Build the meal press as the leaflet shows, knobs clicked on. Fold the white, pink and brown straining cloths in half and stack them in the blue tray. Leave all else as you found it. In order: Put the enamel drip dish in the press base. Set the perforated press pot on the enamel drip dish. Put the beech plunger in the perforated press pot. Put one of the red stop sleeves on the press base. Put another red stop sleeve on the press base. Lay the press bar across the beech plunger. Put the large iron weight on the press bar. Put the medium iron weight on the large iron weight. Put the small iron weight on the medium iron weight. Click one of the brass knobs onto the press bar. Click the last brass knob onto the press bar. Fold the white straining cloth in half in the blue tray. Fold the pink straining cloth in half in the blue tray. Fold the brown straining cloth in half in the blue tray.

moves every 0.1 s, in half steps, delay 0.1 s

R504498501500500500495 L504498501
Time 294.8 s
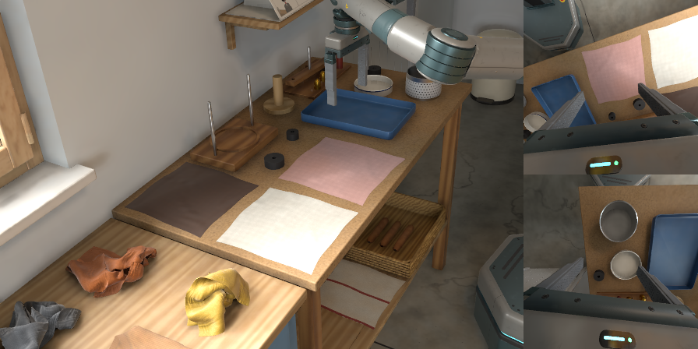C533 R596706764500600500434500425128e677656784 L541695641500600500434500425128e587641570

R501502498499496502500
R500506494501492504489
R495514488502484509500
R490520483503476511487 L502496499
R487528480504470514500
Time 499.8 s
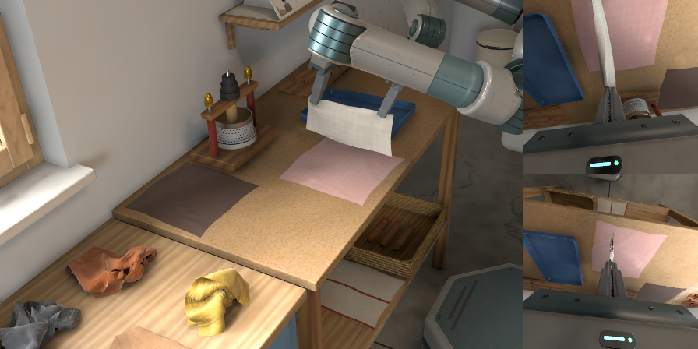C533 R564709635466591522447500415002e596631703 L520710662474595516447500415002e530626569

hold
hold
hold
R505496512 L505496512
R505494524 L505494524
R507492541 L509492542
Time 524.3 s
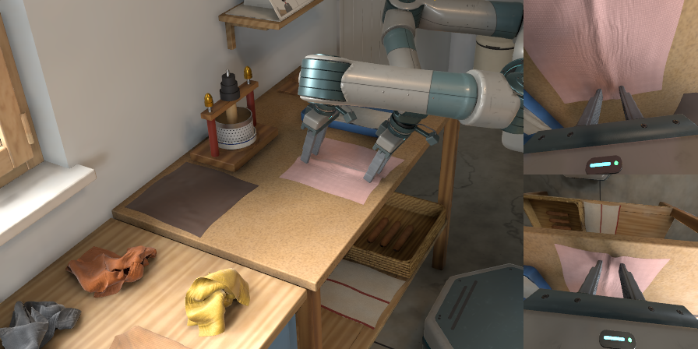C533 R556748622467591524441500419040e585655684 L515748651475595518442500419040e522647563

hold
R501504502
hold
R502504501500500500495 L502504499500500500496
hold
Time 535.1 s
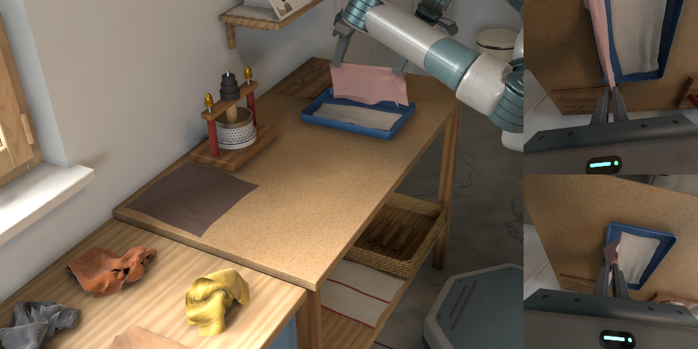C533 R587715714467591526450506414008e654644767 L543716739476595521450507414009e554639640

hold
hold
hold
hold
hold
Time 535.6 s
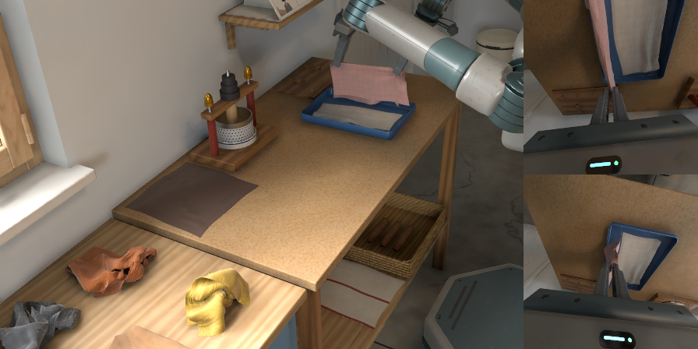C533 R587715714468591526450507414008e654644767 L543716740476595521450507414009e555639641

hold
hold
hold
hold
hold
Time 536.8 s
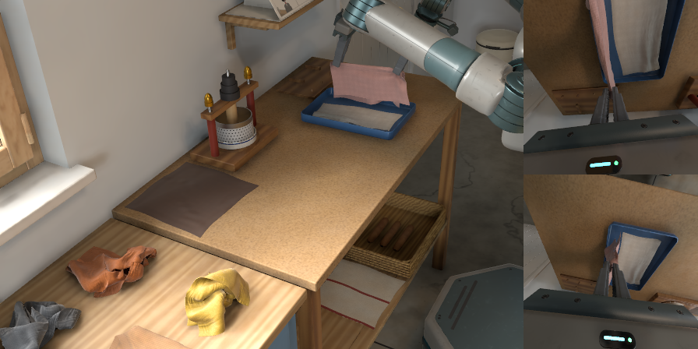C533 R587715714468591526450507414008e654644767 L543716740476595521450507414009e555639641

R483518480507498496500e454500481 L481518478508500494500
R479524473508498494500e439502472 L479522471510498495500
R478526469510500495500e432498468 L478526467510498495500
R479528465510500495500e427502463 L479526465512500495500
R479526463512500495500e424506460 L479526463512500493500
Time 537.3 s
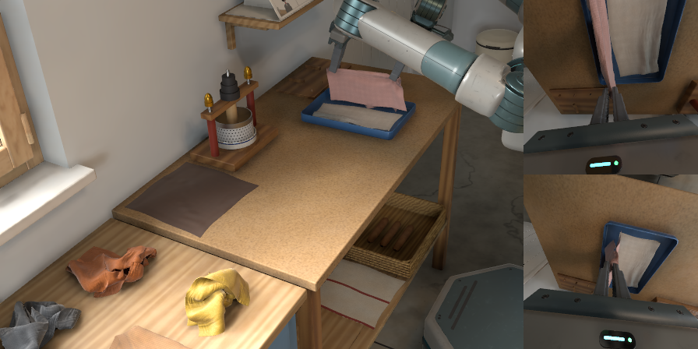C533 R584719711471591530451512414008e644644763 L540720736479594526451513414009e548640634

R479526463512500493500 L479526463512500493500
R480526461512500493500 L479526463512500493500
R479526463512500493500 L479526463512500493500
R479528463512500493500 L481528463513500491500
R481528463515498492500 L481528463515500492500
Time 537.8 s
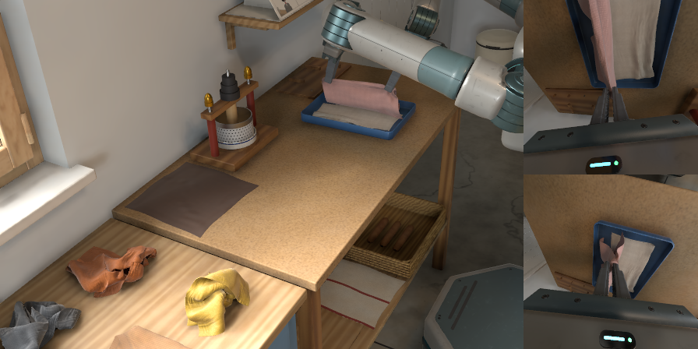C533 R579725704475589537451521415008e629645755 L535726729483593534452522415009e540643624

R481528463517498492500 L483528466515500490500e462528443
R481528463517498490500 L483528466517500490500
R483530466517500490500 L482530468518500488500
R484532468517500490500 L482532468518500488500
R484532468519500491500e435500423 L482532468520500489500
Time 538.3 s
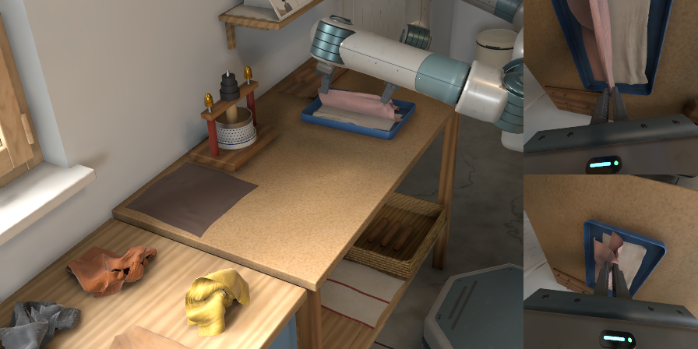C533 R575731698480586546454533418008e615647743 L532731723489589543453534418009e532648612

R484532468520500489500e435486413 L484530468520500489500
R484530470520500489500e438486410 L485532471520500489500
R485530471520500489500 L487530471520500489500
R487530473520500489500e448502419 L488530476519500491500
R490528478517500490500e457498425 L490526478517500490500
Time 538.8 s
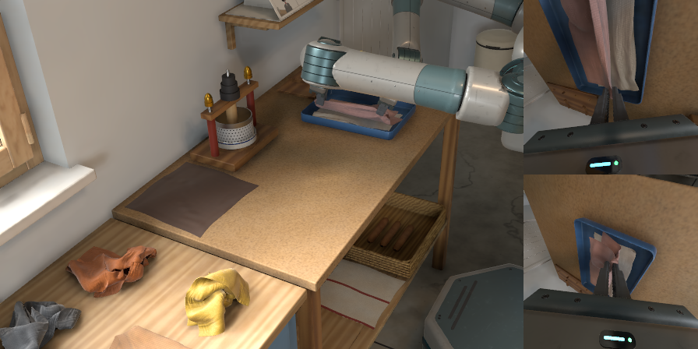C533 R572737692486581557456547423008e602646727 L528738717496584555457548424009e525656599

R491522481515500492500e464494429 L491524481515500492500
R494516484510500495500 L492518483
R497512489507500496500 L497514489507500496500
R498508493
L501502498502500499500
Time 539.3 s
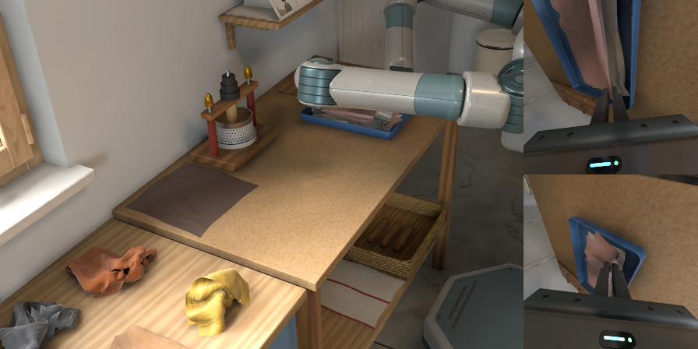C533 R569742688491576565459556428008e595646714 L526743713500578562459557428009e522663591

hold
hold
hold
R502498501500500500514
hold
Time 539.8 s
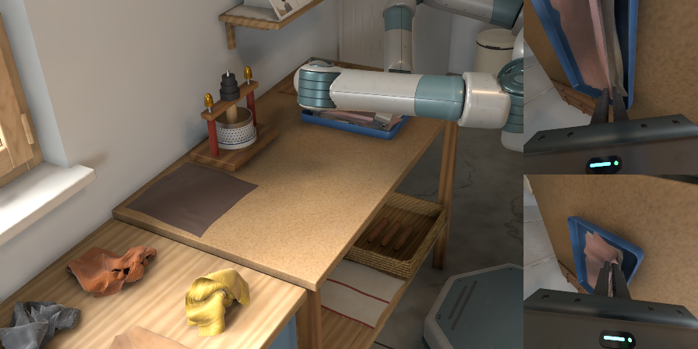C533 R569743688491575565459557429008e594647713 L525743713500578563460558429009e522664590

hold
hold
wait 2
R504498499500500500478
hold
hold
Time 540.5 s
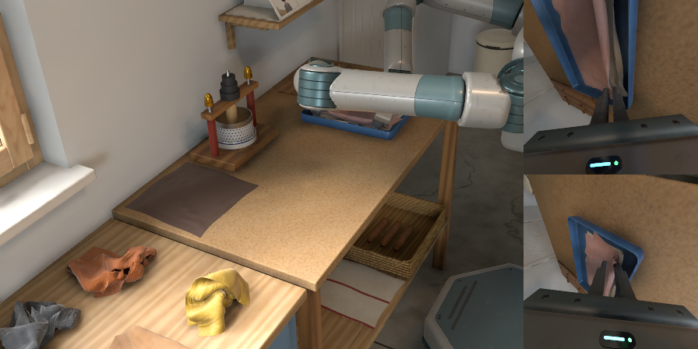C533 R569742688491575565460557429004e594647713 L525743713500578563460558429009e522664590

R502498501
hold
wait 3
L504498501500500500511
hold
hold
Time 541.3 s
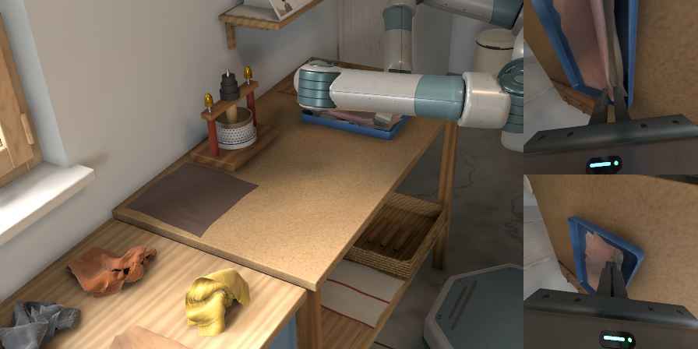C533 R569742688491575565460557429002e594647713 L525743713500578563460558429020e522664590

hold
L502498499
hold
L502498499500500500480
hold
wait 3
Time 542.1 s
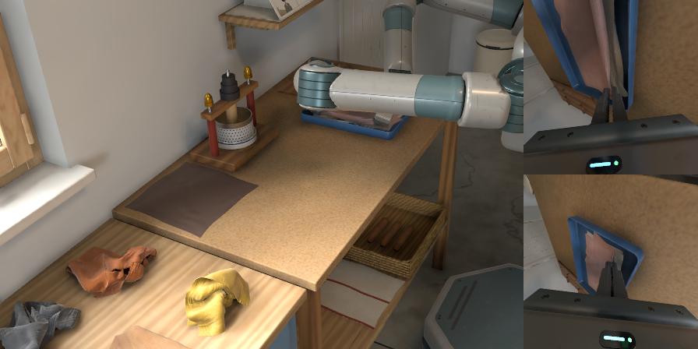C533 R569742688491575565460557429002e594647713 L525743713501578563460558429007e522664590

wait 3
R503494503497500503500 L503494503497500503500
R505488505493500504500 L507488506493500504500
R508478509488500507500 L510478509488500507500
R511470513485500510500 L511470513485500510500
R512462516480500513500 L512460516480500513500
R514458516477500514500 L512456516477500514500
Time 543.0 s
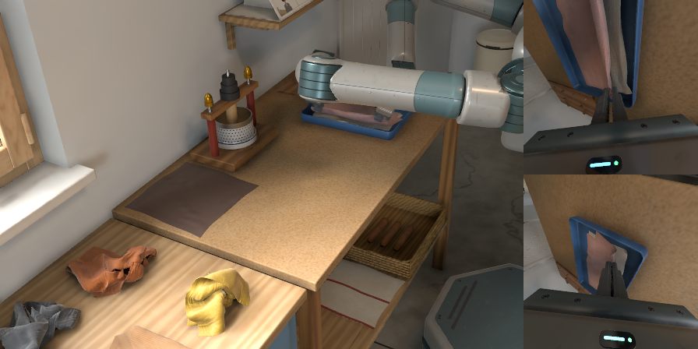C533 R570739689488579561458551425002e597644718 L526740714498581558458552426007e523661593

R512454516475500514500 L512452516475500514500e529440565
R510452515475500514500 L511452513475500516500
R509452513475500514500 L509450511475500516500
R506450508475500514500 L506450508475500516500
R505448504475500514500 L505448504475500516500
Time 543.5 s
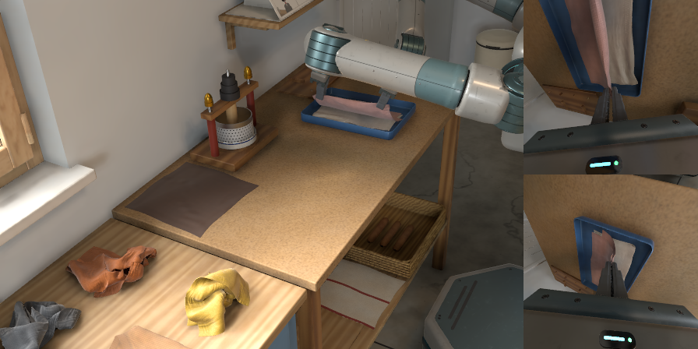C533 R572731692480586547454534418002e609638732 L528732717489589544453535419007e528649605

R502448501475500516500 L502446501475500516500
R499446496475500514500 L501444496475500514500
R498444493477500514500 L498444493475500514500
R495444488478500512500e551482540 L495444488478500512500e535456537
R492444483480500513500 L494444484480500513500
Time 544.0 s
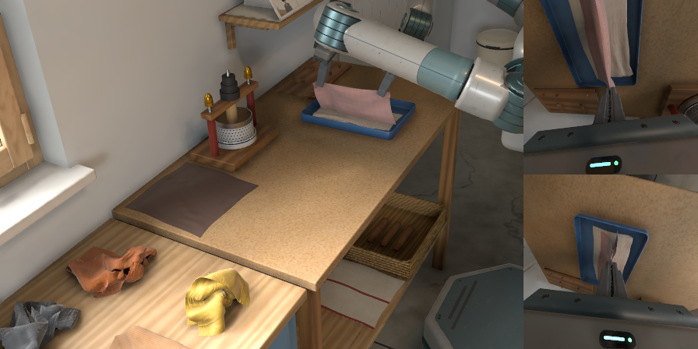C533 R572721692472590533451516414002e621634743 L528721717481594529451516414002e535639614

R491446481483500510500 L489444480482500512500
R490448478485500508500 L491448479485500508500
R490454478488500507500 L490454478488500507500
R491460481490500505500 L491460481490500505500
R492470485493500504500 L492468483493500504500
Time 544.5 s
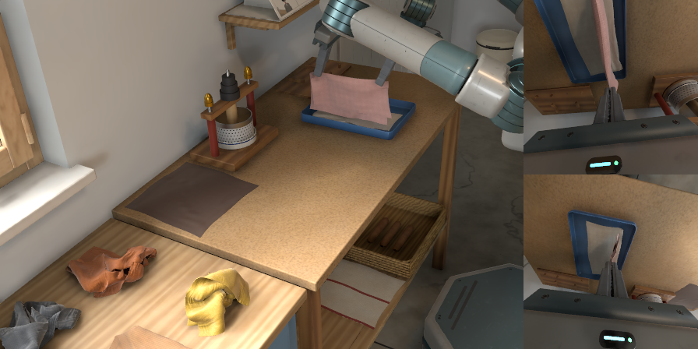C533 R570711689466591523451503413002e628630748 L526712714475595519450504413002e540631618

R495476488495500505500 L495476488495500505500
L496486491
hold
hold
hold
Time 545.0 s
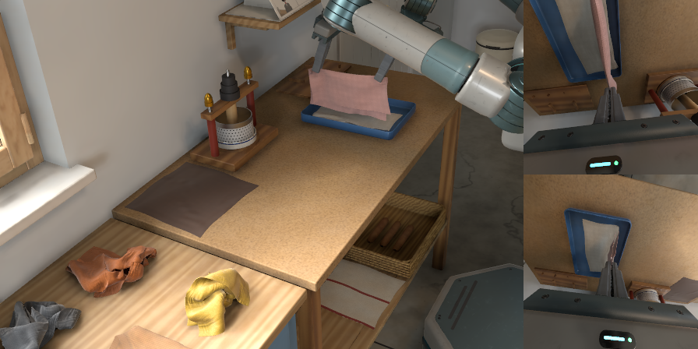C533 R569707687464591520450499413002e629629748 L525708712472595516450500413002e541629618

hold
R501498498
L501496496
R499498496 L499496496
hold
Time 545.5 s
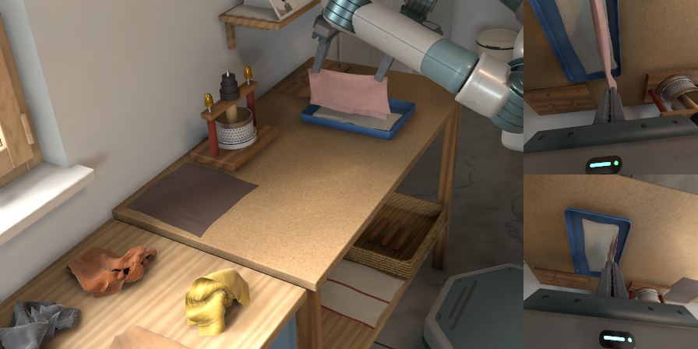C533 R569707687464591520451499413002e629629748 L525708712472595516450500413002e541629618

hold
hold
hold
hold
hold
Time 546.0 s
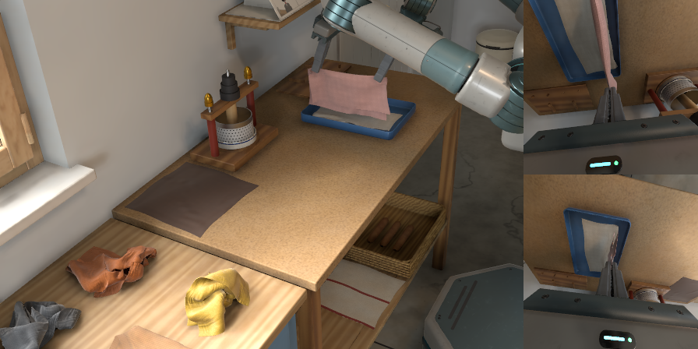C533 R568707687464591520451499413002e629629748 L524708712472595516450500413002e541629617

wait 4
R501498496 L501498496 B500499500
R499498496 L500498494 B500498500
R498498493 L498498493 B500497500
R496498491 L496498491 B500495500
R494498486 L493498488 B500494500
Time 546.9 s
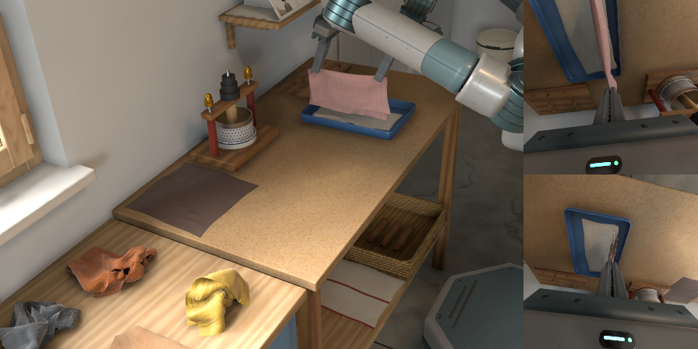C533 R568707687464591520451499413002e629629748 L525708712472595516450500413002e541629618

R492498485 L492498483 B500493500
R491498481 L491498481 B500492500
R490498478 L490498478 B499491500
R488498476 L488498476 B499490500
R487498473 L487498473e491500481 B500488500
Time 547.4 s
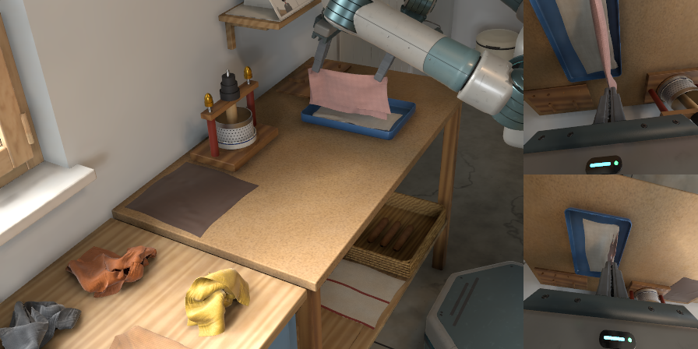C533 R569707688464591520451499413002e628629749 L525708713472595516450500413002e542629618

R483496472 L485496471e491498479 B500487500
R482498470 L484498470e490500478 B500487499
R482498468 L482498468e488502476 B499486499
R481498465 L481498465e487502473 B500485500
R481498465 L479498463 B500484500
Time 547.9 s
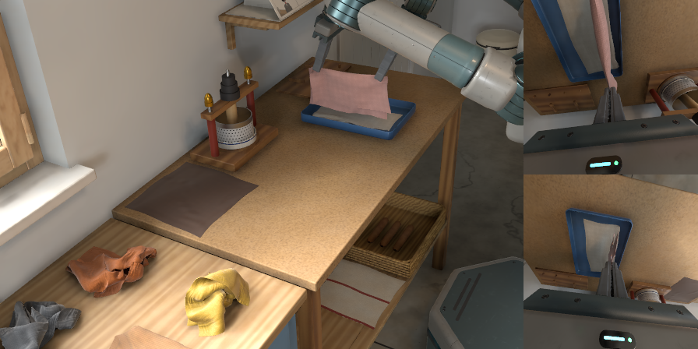C533 R569707688464591520450499413002e627628750 L525708713472595516450500413002e544628619

R479498465e472496467 L479498465 B500484500
R477498462 L477500462 B499483500
R478498460 L478498460 B499483500
R479498459 L479498459 B499483499
R478498460 L476496460 B500483499
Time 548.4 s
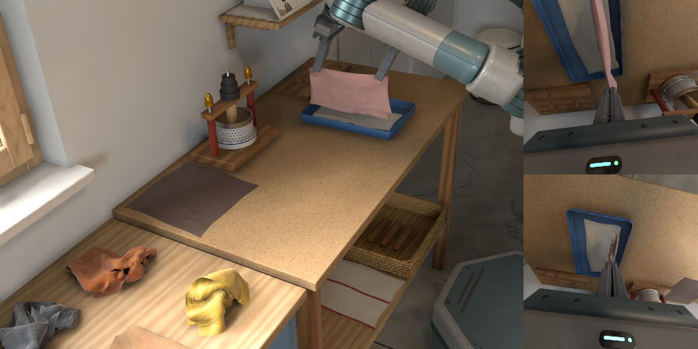C533 R569707689464591520450500413002e627627751 L526708714472595516450500413002e546628619

R476498460 L476498460 B500483500
R476498462 L476498462 B500483500
R476498460 L478498460 B499483500
R478498460 L478496460e490502468 B500483500
R480498461 L480498461e492502471 B500483500
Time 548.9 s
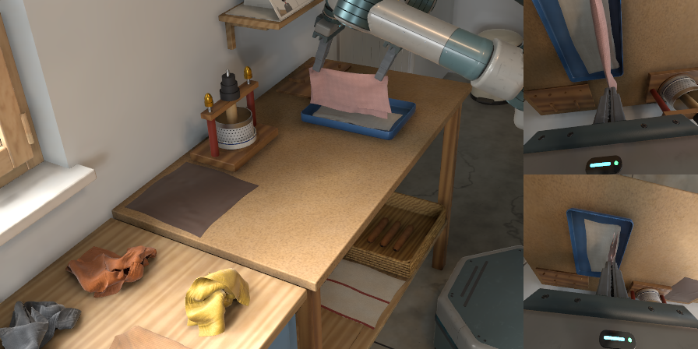C533 R569707689464591520450499413002e626628751 L526708714473595516450500414002e548628619

R479498463 L477498462e492502471 B500483500
R479500465 L479500465e491504473 B499484500
R481498465 L481496465 B499485500
R482498468 L483496466 B500486499
R482498468 L484498468 B500487499
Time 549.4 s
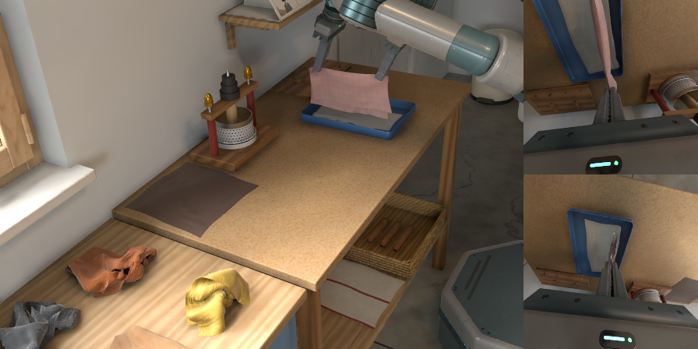C533 R570707689464591520450499413002e626628751 L526708714472595516450500414002e551628620

R483498472 L483500472 B500488500
R485498473 L484500475 B499488500
R488498476 L486498475 B500489500
R490498478 L490496478 B500491500
R489498480 L491498481 B500492500
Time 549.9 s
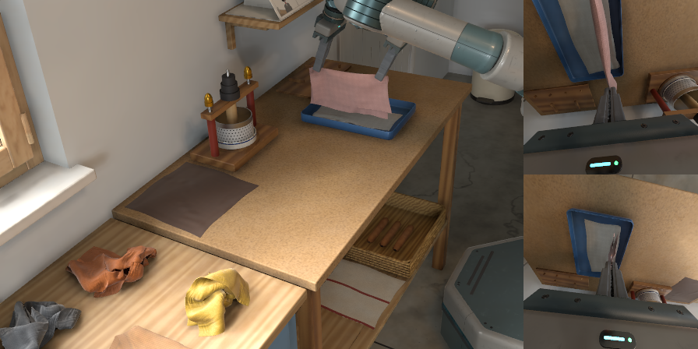C533 R570707689464591520450500413002e626629751 L526708714473595516450500414002e553629620

R490498483 L490498483 B500493500
R494498486 L494498486 B500494500
R497498489 L495496488 B500496500
R498498491 B500497500
R500498494 L500498494
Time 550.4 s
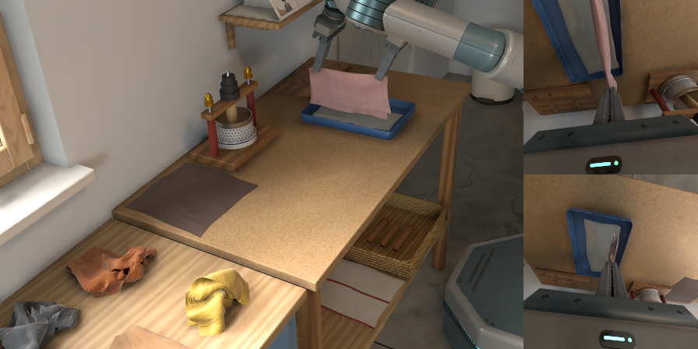C533 R569707689464591520450499413002e626629751 L525708714473595516450500414002e554629620

hold
hold
R502498501 L502498501
hold
hold
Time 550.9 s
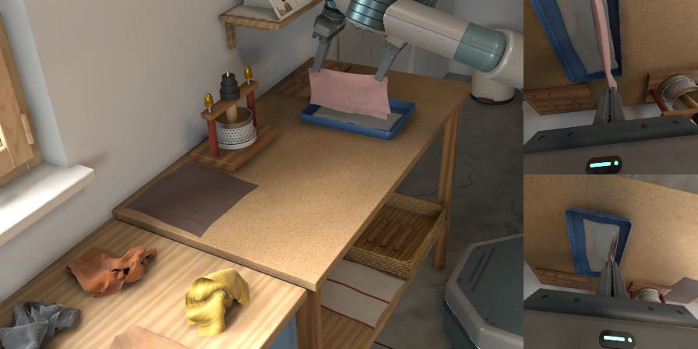C533 R569707688464591520450499413002e626629751 L525708713472595516450500414002e555629619

hold
hold
hold
hold
hold
R502502499 L501500496
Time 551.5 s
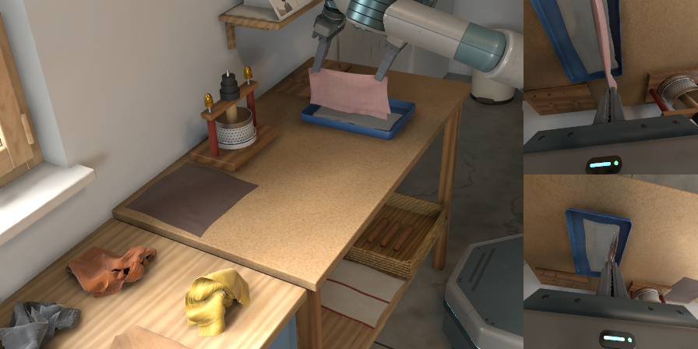C533 R569707688464591520450499413002e626629751 L525708713472595516450500414002e555629619

R501506496498498501500 L500504494498498501500
R498512491495498503500 L497510489495498503500
R497516489493496504500 L496514486495498505500
R498522491493496504500 L494520486493498504500
R500524494490496505500 L496524486493496504500
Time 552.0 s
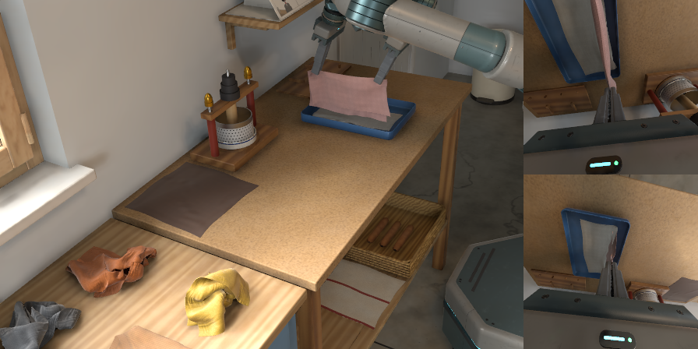C533 R568709687463591517451497413002e626631751 L524710712471595514450498413002e554630619

R504526501490498505500 L502526494490496505500
R508526509490498505500 L505524504
R513522514493498504500 L511522513492498506500
R513518518495498505500 L512520516493498504500
R514516516495498503500 L514516516
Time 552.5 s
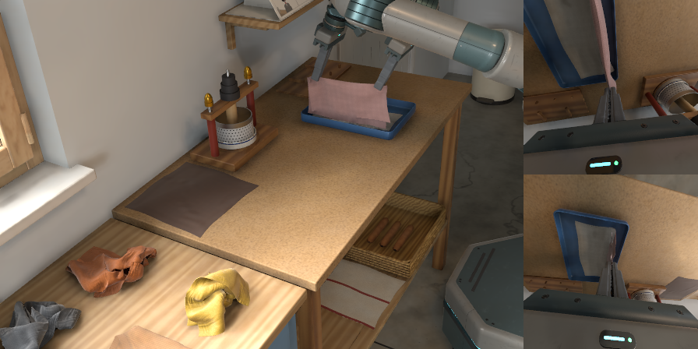C533 R569714688459591512453490412002e626635756 L524715711468594508452492412002e554631623

R512514516 L512514516495500503500
R511510513496500501500 L509510511
L508506509497500503500
R507502506 L507502506
hold
